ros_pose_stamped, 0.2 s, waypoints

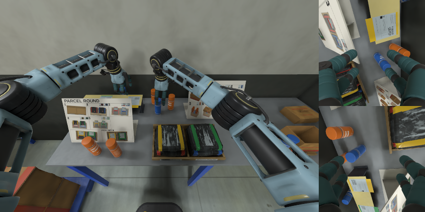R 612 -14 1153, 23 -4 -97, -95 19 -24, 92, tips 19 -54 131, 19 54 131, -19 54 131, -19 -54 131. L 653 199 1172, 28 -7 -96, 94 -20 29, 49, tips 19 33 131, 19 -32 131, -19 -32 131, -19 33 131. Base. Head 0 44. Camera 138 2 1529, 72 0 -70, 0 -100 0
right_pose: {position: {x: 0.6120, y: -0.0138, z: 1.1535}, orientation: {x: -0.631, y: 0.766, z: -0.090, w: 0.077}}
right_gripper: {position: 0.0916}
right_thumb: {thumb_x: 0.0185, thumb_y: -0.0538, thumb_z: 0.1310}
right_index: {index_x: 0.0186, index_y: 0.0540, index_z: 0.1309}
right_middle: {middle_x: -0.0186, middle_y: 0.0538, middle_z: 0.1312}
right_ring: {ring_x: -0.0186, ring_y: -0.0543, ring_z: 0.1310}
left_pose: {position: {x: 0.6533, y: 0.1985, z: 1.1716}, orientation: {x: 0.769, y: 0.622, z: 0.088, w: 0.119}}
left_gripper: {position: 0.0487}
left_thumb: {thumb_x: 0.0187, thumb_y: 0.0326, thumb_z: 0.1307}
left_index: {index_x: 0.0186, index_y: -0.0323, index_z: 0.1310}
left_middle: {middle_x: -0.0186, middle_y: -0.0319, middle_z: 0.1309}
left_ring: {ring_x: -0.0186, ring_y: 0.0327, ring_z: 0.1312}
base: {forward: 0.0000, left: 0.0000, turn_left: 0.000}
head: {pan: 0.001, tilt: 0.767}

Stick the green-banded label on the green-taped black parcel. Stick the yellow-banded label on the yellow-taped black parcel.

right_pose: {position: {x: 0.6147, y: -0.0120, z: 1.1567}, orientation: {x: -0.637, y: 0.760, z: -0.096, w: 0.083}}
right_gripper: {position: 0.0914}
right_index: {index_x: 0.0186, index_y: 0.0537, index_z: 0.1309}
right_middle: {middle_x: -0.0186, middle_y: 0.0542, middle_z: 0.1311}
right_ring: {ring_x: -0.0186, ring_y: -0.0542, ring_z: 0.1308}
left_pose: {position: {x: 0.6568, y: 0.2008, z: 1.1744}, orientation: {x: 0.760, y: 0.633, z: 0.093, w: 0.114}}
left_gripper: {position: 0.0488}
left_thumb: {thumb_x: 0.0187, thumb_y: 0.0327, thumb_z: 0.1307}
left_index: {index_x: 0.0186, index_y: -0.0320, index_z: 0.1312}
left_middle: {middle_x: -0.0186, middle_y: -0.0318, middle_z: 0.1306}
left_ring: {ring_x: -0.0186, ring_y: 0.0333, ring_z: 0.1318}
base: {forward: 0.0000, left: 0.0002, turn_left: 0.000}
